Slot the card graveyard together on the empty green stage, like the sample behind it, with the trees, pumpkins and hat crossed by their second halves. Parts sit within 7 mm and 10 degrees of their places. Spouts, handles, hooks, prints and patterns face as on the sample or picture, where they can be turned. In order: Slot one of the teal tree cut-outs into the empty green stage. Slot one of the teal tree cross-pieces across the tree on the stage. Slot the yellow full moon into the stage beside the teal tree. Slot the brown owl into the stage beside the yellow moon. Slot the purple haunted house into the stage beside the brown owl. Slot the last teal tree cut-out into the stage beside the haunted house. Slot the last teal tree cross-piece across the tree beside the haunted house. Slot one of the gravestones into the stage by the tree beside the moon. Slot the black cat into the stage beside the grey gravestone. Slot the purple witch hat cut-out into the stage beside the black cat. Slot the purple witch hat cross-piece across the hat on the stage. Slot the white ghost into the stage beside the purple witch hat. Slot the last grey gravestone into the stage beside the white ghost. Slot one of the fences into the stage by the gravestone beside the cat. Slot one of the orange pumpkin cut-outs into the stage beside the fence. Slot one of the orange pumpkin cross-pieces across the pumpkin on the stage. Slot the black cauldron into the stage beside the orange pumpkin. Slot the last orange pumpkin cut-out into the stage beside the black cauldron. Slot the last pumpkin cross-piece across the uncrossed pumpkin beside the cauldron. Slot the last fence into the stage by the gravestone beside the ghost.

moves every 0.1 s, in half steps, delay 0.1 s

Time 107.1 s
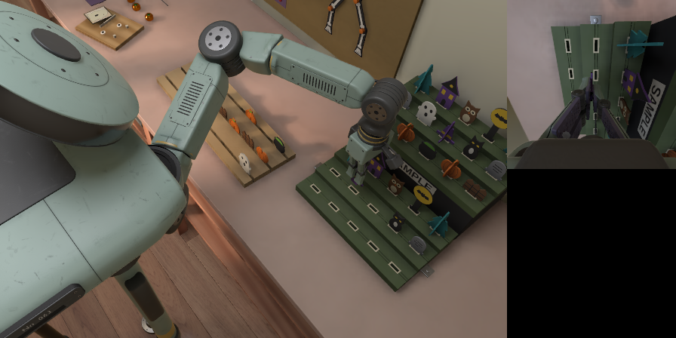C555 R568717394499600500580501559002e491663441

R545538460500498497500
R522540480
R504526496
hold
R499500501
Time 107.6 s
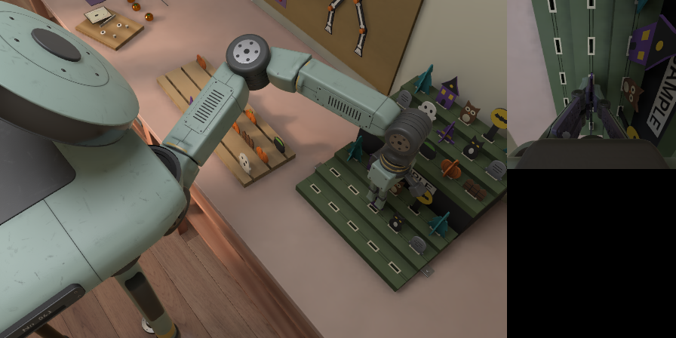C555 R578725385500600500580500560002e503666436

hold
R500502500
R500508500
R500516500
R500522500
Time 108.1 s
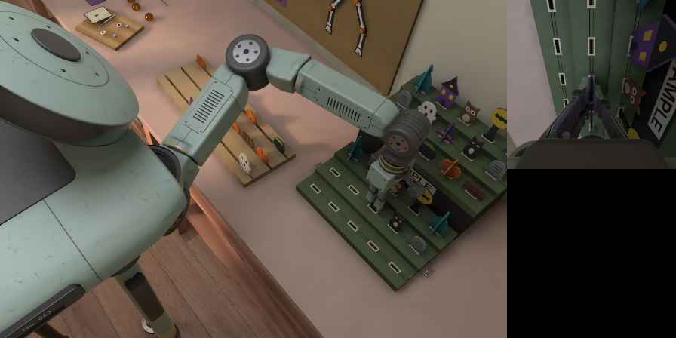C555 R578726385500600500580500560002e503667436

R500526500
R500528500
R500524500
R499510501
R499506501
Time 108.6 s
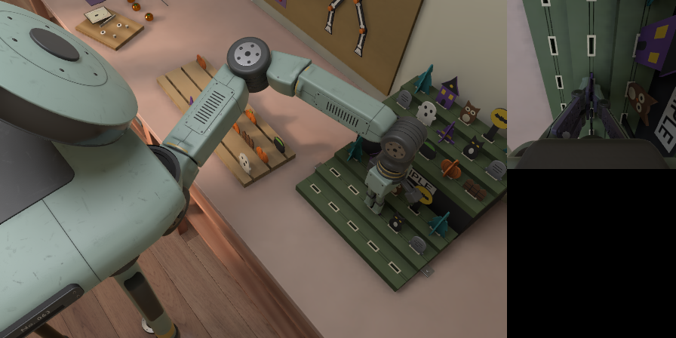C555 R578731385501600500580500560002e504669436

R499504501
hold
hold
R499502501501500501510
R500500503501500501514
hold
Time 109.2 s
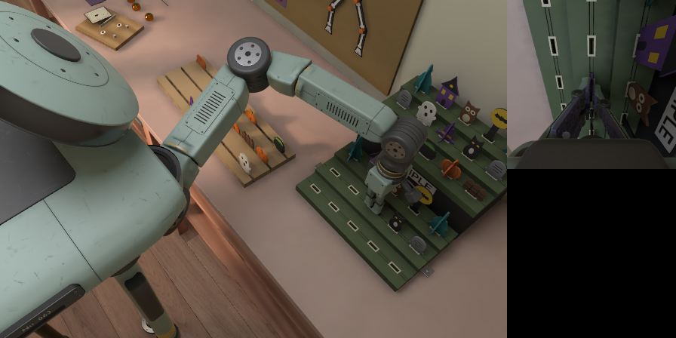C555 R578731385500600500580500560006e503669436

R500498500
hold
R501494499
R500472500
R494448502
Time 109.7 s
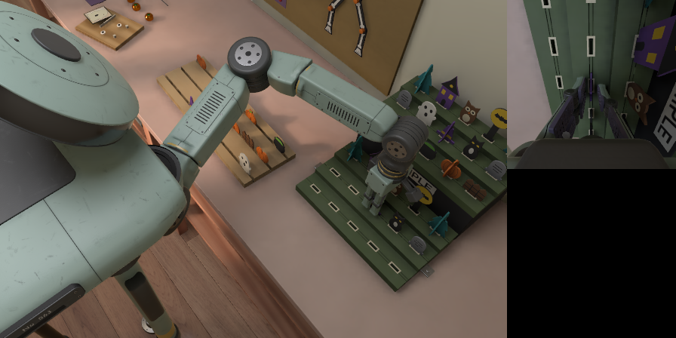C555 R578729385500600500580500560020e503668436

R472438520
R445444541
R424462559
R414482566
R410494567
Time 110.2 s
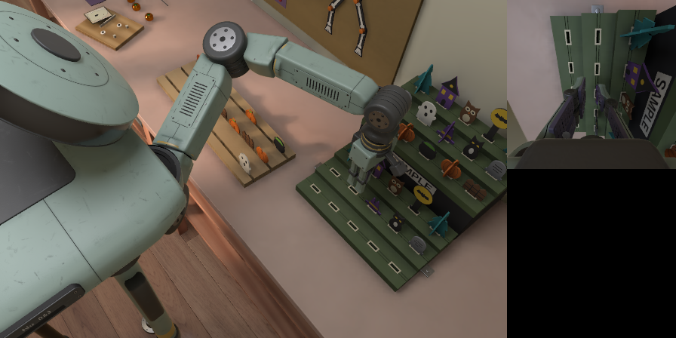C555 R565717395501600500580499560020e491662441

R410498567499502501500
R410500567
R408502568
R408502568
R410502567
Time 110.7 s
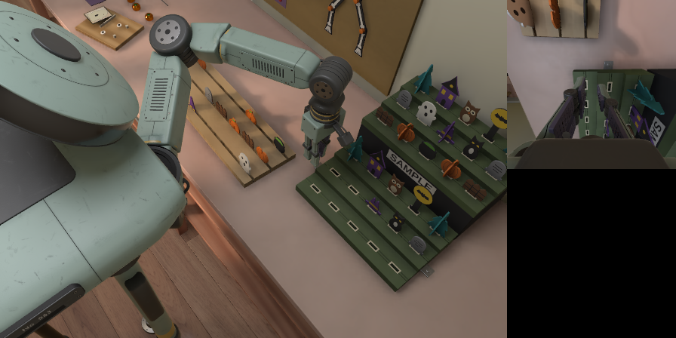C555 R541716413501600500581499559020e462665450

R410502567
R411502568501502501500
R409500570
R408500568
R408500568e395500463
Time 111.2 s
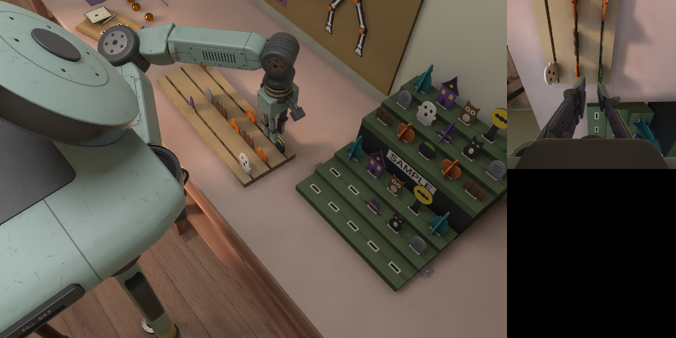C555 R516716431501600500581499559020e432671450

R410502567e402494456
R410500567500502503500e413504457
R409500570e417492448
R410500567e424494447
R411500566e433504452
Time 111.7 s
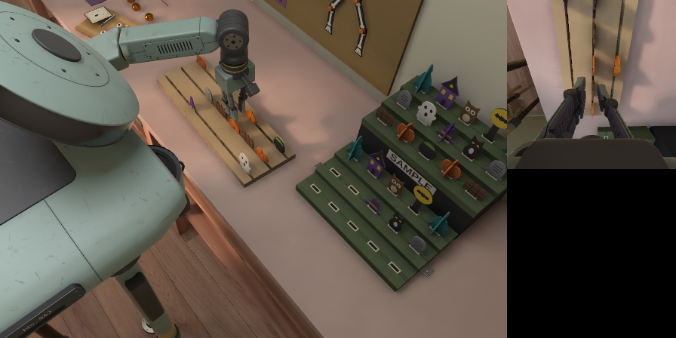C555 R489716451500600500582500558020e401672435

R411504566e442490447
R410506567e451490450
R410512567e457508461
R420520560500502500500
R445530543
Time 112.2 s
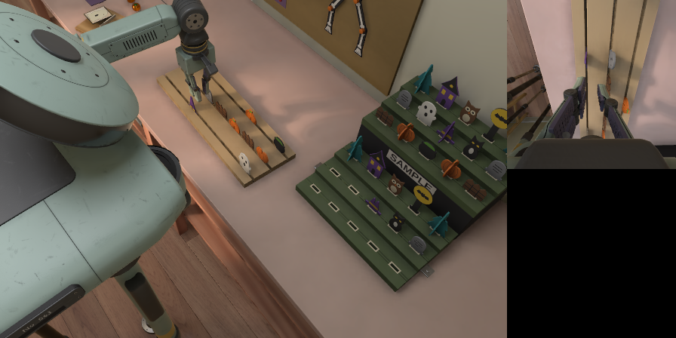C555 R467718467500600499582500558020e390673425

R470534524
R490524509
hold
hold
hold
